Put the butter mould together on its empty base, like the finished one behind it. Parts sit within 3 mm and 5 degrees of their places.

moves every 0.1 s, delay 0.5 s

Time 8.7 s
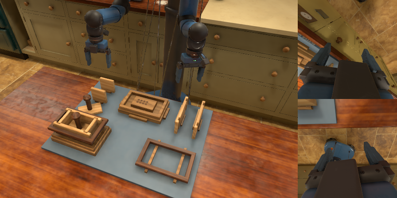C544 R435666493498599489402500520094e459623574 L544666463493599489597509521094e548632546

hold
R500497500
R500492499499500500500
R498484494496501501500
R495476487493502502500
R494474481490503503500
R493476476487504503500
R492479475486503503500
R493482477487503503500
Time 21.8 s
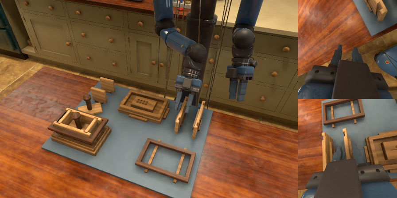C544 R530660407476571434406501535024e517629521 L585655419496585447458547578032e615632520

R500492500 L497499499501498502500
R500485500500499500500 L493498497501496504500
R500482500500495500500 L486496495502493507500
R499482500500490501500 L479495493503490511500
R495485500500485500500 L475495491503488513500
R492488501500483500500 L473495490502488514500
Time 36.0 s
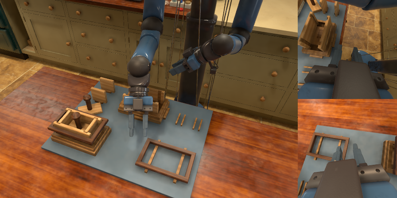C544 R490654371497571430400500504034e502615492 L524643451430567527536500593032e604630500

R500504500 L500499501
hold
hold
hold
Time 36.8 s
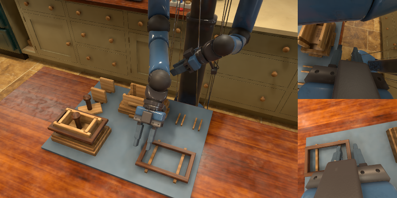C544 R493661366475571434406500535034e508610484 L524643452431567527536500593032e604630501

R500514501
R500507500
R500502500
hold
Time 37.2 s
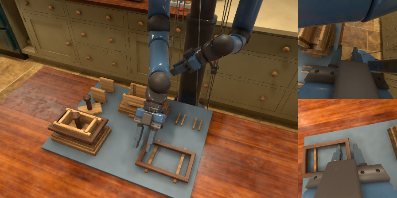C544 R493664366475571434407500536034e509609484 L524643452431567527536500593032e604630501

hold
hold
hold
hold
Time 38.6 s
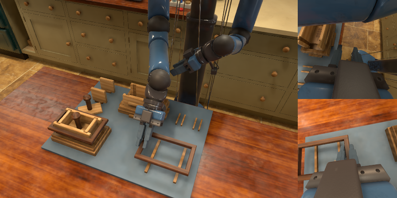C544 R492659368475571434407500536013e508612487 L524643451431567527536499593032e604630500

R485491550
R484491550
R485492550
R485494549
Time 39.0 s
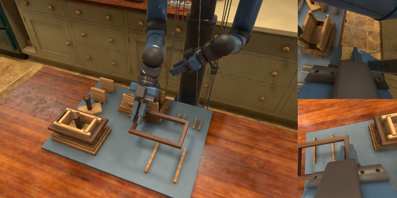C544 R487649387475571434407500536013e506623504 L524643452431567527536500593032e604630500

R486500545
R488508539
R493513524
R497514511
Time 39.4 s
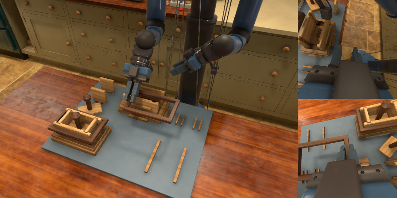C544 R480645409475571434407500536013e506629522 L524643451431567527536500593032e604630500

R499509503
hold
hold
hold
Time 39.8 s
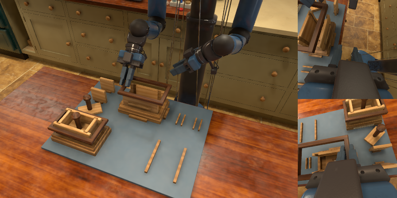C544 R474645428475571434407500536013e508632539 L524643452431567527536500593032e604630500

hold
hold
R500502500
R500505500
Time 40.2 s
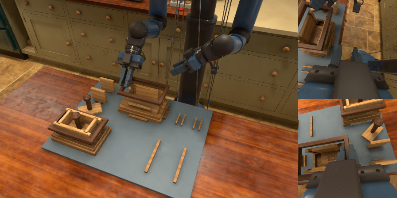C544 R473649431475571434407500536013e509632543 L524643451431567527536500593032e604630500

R500508500
R500510501
R500513501
R500515500
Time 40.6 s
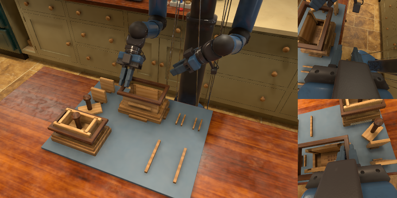C544 R473649431475571434407500536013e509632543 L524643452431567527536500593032e604630500

R500512500
R500508500
hold
hold
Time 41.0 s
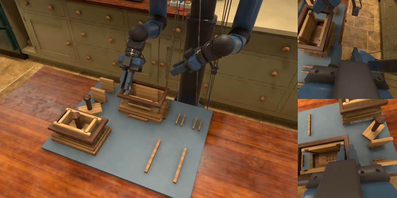C544 R473653431475571434407500536013e509632544 L524643451431567527536500593032e604630501

R500500500500500500512
hold
hold
hold
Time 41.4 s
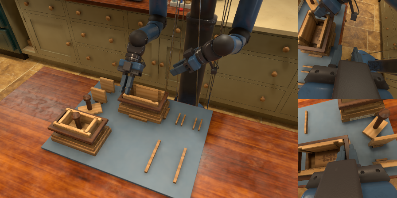C544 R473658431475571434407500536013e509632545 L524643452431567527536500593032e604630501

hold
hold
R501500501
hold
hold
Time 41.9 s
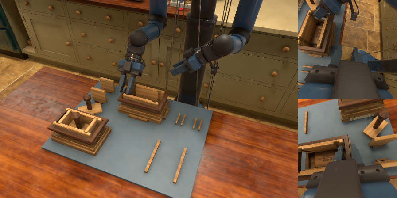C544 R473658431475571434407500536025e509632545 L524643452431567527536500593032e604630501

hold
R500492500
R500484500 L499500500
R499479500 L493500501
R498479501500501500506 L484499502500500499500
R490483508500504500500 L470500502
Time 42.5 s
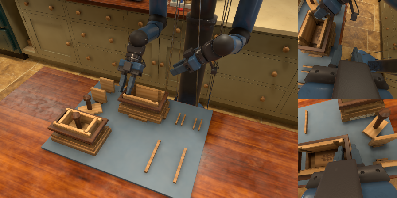C544 R473658431475571434407500536025e509632545 L524643452431567527536500593032e604630501

R480488516500507500500 L457501503499500499500
R470487525500511500500 L450502505499500498500
R462483532500514500500 L447502505499500498500
R458482535500515500500 L446502505499500498500
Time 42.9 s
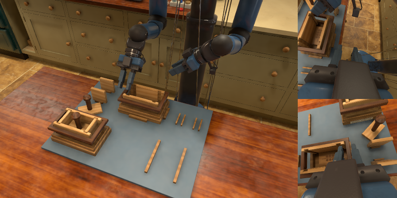C544 R473651431475571434407500536025e509632544 L522643452431567527536499593032e603630500

R458482535500516500500 L446502504499499498500
R458482535500516500500 L447502504499499499500
R458482535501516500500 L447503504499500499500
R459484535501515501500 L447503504498500498500
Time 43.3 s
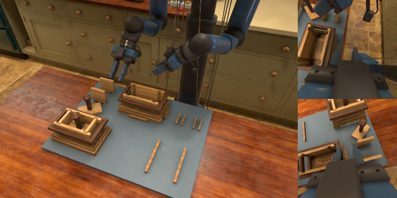C544 R462644440466571438412500548031e510632545 L503644453433569527536499593032e595628495

R462487532500514501500 L447503504
R472494524500511500500 L448504504499500499500
R484500515500508500500 L454505504499500498500
R493502506 L468507502
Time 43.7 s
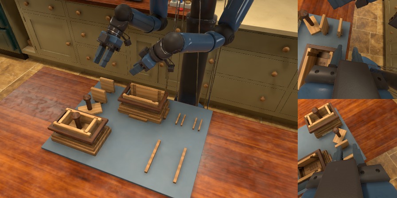C544 R443636455453571447426501567031e510632545 L479646455435571526536499593032e580622489

R499501501 L482508501
L493505500499499500500
hold
hold
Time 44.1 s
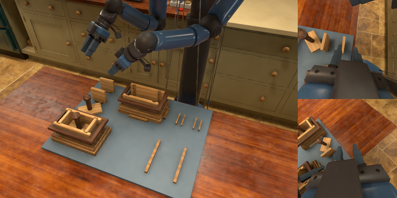C544 R429632467444571457440501580031e508632543 L456648456437573525537500593032e563610484

hold
L500507499
L500514499
L500518499501500500500
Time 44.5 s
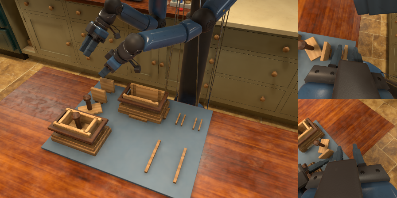C544 R428633468443571458441501581031e508632543 L449650457438574524536500593032e555602482

L501518500501500500468
L501513500
L500508500
hold
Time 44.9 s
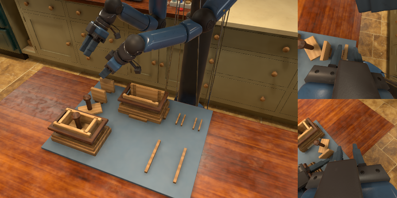C544 R428633468443571458441500581031e508632543 L449652456438574524536500593032e555602482

hold
hold
hold
hold
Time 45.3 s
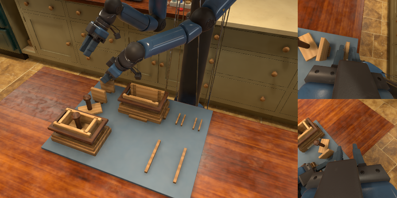C544 R428633468443571458441500581031e508632543 L449659456437574524536500593015e554600481

L500494500
L500485500500499500500
L500476500500494500500
L501471499500490500500
L502468496500486500500
L505468494500483500500
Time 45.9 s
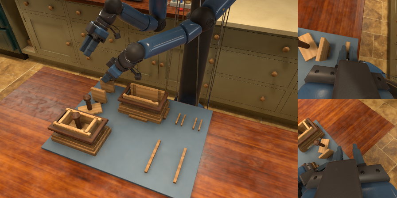C544 R428633468443571458441500581031e508632543 L449659456437574524536500593011e553600481

L509473492500481500500
L512478490500481500500
L516482487500482501500
L519486485500482501500
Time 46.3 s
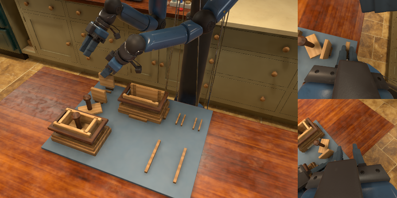C544 R428633468443571458441500581031e508632543 L449650456436574519528500596011e556604484

L522491484500481500500
R500499500500501500500 L525495483500481500500
R501500499500503500500 L527498482500482500500
R502501496501506500500 L528499481500482500500
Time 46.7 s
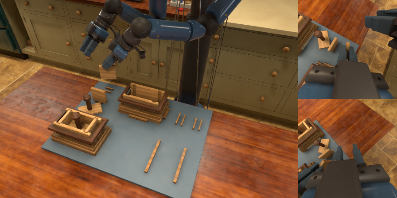C544 R428633468443571458441500581031e508632543 L453638452433574500500500600011e561610489

R503503492501511499500 L529499480500481500500
R504504488500515499500 L530499480500481500500
R506505486500517500500 L530500481500482500500
R507506485501518499500 L530500481500482499500
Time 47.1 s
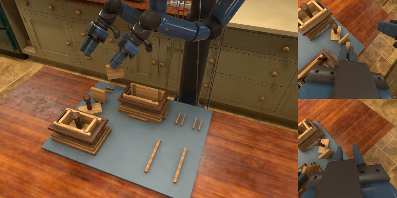C544 R428633468443571459442500581031e508632543 L463634445435574481472500596011e567616492

R507507485501519499500 L530500481500481499500
R507507486500519499500 L530499481500481500500
R507507486500519499500 L530500482500482500500
R507508486500518499500 L530500482500482500500
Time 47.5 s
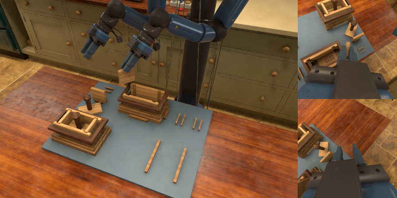C544 R429634464438571469455500589031e506632539 L476633437443574464446499584011e574620494

R507510487500517499500 L529501483500482500500
R506510489500517499500 L527502484500484500500
R504508493500512499500 L520503489499488500500
R502507497500507499500 L512504494499492499500
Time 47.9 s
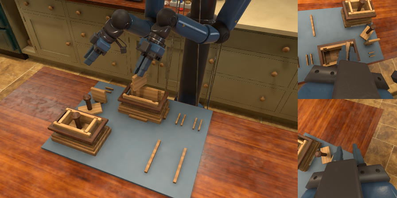C544 R432637458432572488483500598031e502631530 L489633429456574449424499565011e578622495

R501504500 L505502498
R501501501499501500500 L501500500
hold
R500499500500500500500
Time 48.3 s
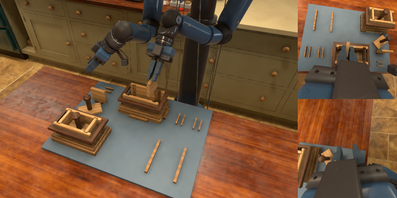C544 R435641452432573507510500599031e500628518 L502634421470574440410499543011e581624496

hold
R500500500 L500503501
L500506502
L500508501
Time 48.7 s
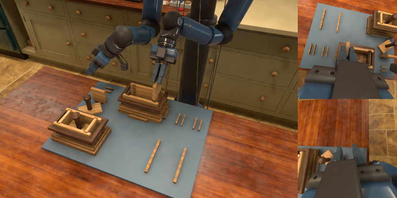C544 R436643451433573512517500599031e499627516 L506635419475574437407500537011e582624496

L500511501
L500517501
L500522500
L500526500
